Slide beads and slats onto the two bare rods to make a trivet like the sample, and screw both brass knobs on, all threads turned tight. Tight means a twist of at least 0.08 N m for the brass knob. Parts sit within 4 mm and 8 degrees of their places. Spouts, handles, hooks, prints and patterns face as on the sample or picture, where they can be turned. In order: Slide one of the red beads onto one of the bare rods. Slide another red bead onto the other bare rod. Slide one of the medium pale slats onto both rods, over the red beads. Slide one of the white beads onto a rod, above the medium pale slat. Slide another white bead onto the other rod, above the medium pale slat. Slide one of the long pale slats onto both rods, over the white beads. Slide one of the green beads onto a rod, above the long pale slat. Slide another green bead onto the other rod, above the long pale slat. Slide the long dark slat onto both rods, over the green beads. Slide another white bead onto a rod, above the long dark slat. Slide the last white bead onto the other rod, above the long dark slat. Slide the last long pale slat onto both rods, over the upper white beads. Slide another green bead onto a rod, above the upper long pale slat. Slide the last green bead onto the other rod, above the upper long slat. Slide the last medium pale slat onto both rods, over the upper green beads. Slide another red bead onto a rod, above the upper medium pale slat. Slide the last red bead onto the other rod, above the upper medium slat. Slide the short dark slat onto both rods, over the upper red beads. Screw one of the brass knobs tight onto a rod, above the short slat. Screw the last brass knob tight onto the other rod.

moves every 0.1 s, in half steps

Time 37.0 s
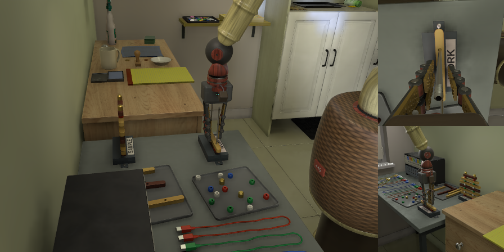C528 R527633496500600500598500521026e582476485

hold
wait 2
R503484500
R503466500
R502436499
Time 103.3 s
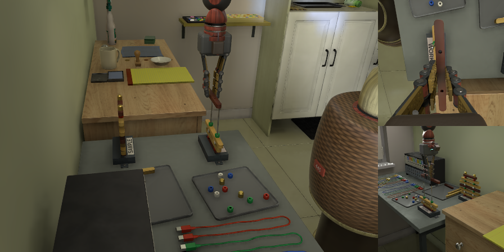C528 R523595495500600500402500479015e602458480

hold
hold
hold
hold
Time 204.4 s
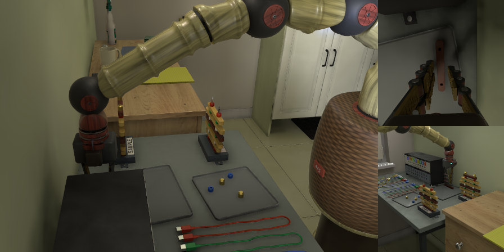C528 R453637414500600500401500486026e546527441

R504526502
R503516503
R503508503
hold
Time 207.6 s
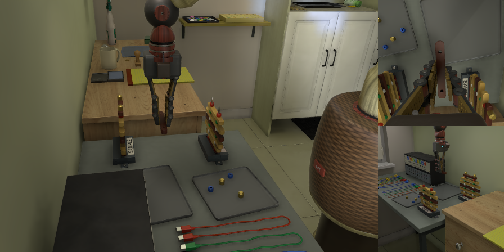C528 R490598456499600499402499482015e577473463

R575478586
R577478585502498499500
R574476584502498499500
R574478584
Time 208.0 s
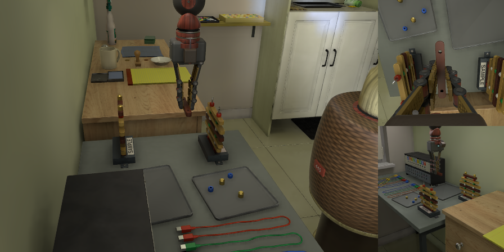C528 R503595472499600500402499481015e589464471

R574478584500498497500
R573480583
R569486578502498499500
R561496566
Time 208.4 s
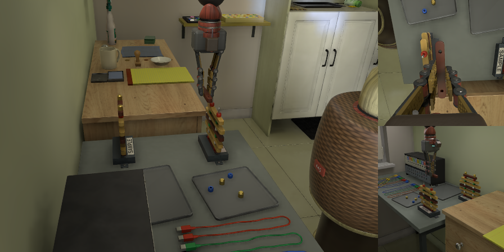C528 R518591489499600499402499480015e600458478

R540510542
R518518519
R505514506
hold
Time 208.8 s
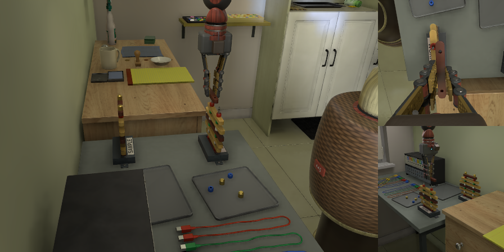C528 R523595495500600500402500480015e602458480

hold
hold
hold
R502498499
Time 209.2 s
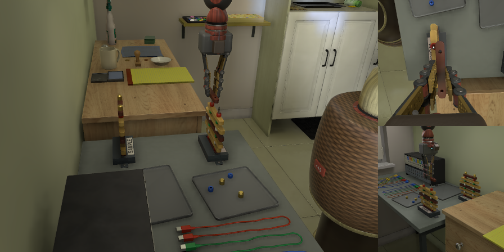C528 R524594495500600500402500480015e602457480

R500500497
hold
hold
hold
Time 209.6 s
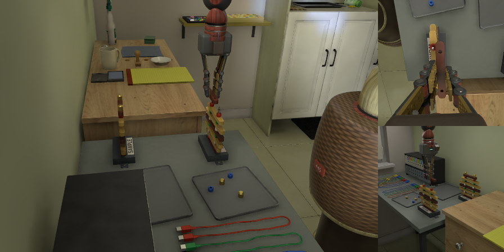C528 R523595495500600500402500480015e602458480

R511498501
R520502502
R523508502
R518514503
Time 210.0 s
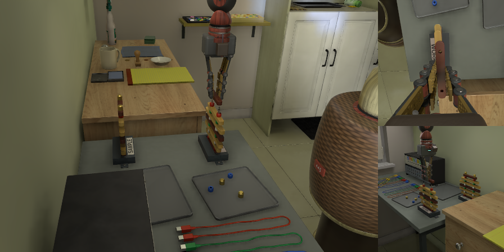C528 R527596495500600500402500480015e603457480

R510516502
R503516500
R502516499
R504518499
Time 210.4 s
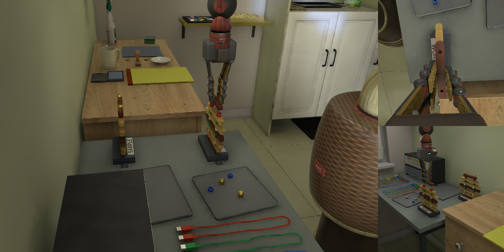C528 R527600496500600500402500480015e601459480

R504518499
R503516500500500500511
hold
hold
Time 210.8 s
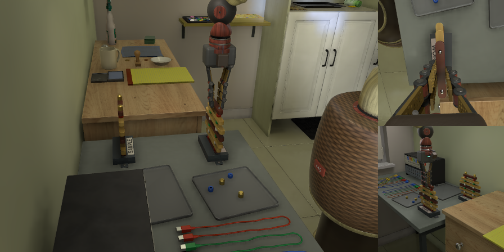C528 R527604496500600500402500480015e599460481

R502496499
hold
hold
hold
hold
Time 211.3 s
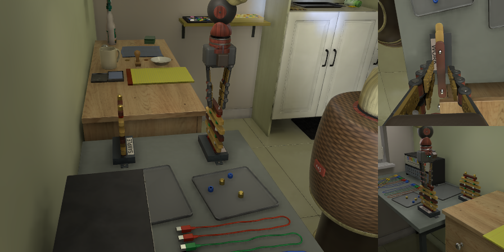C528 R527604495500600500402500480026e599460481

R501484502
R502468499
R503446485500498500500
R507438464500496500500
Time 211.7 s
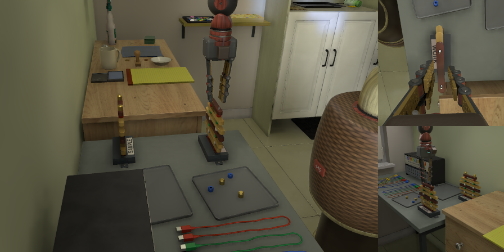C528 R527596494500600500402500479026e603458480

R508452434500492500500
R511480406500488500500
R510504392500484500500
R510520392500484500500
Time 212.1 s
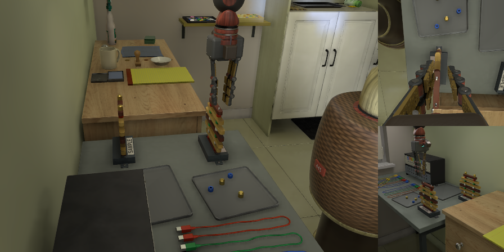C528 R529594474500600501405500470026e608455472

R510538399497484500500
R510552407497484500500
R510570420497484500500
R507584432498484501500
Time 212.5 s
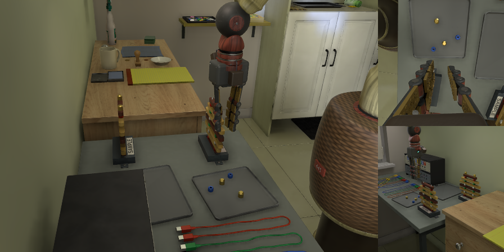C528 R531606455500600501409500459026e602459465

R506596451498484501500
R506600467497484500500
R505598483497488500500
R502588493498492501500
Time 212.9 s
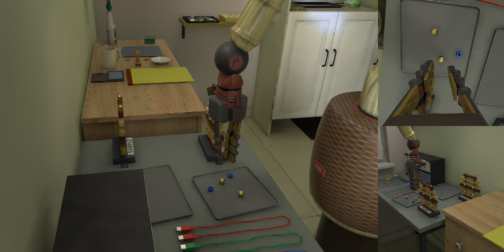C528 R531627448501600501413501450026e589469459

R503564497
R503538500
R503516503
hold
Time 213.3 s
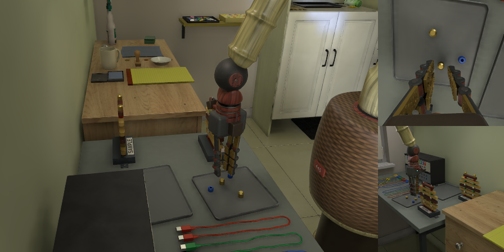C528 R531635447500600500414500449026e584475457

hold
hold
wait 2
R501498504
hold
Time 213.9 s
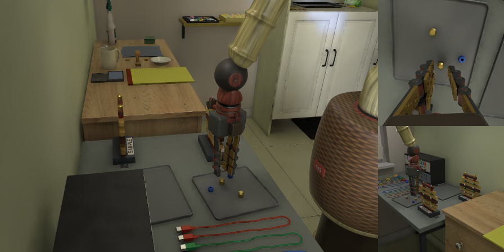C528 R531635448500600500414500449026e584476458

hold
hold
R501500502
R501506502
R501516502
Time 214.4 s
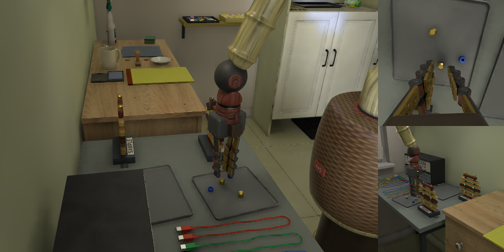C528 R531636448500600500414500449026e583476458

R501522502
R501524502
R501524502
R504518502
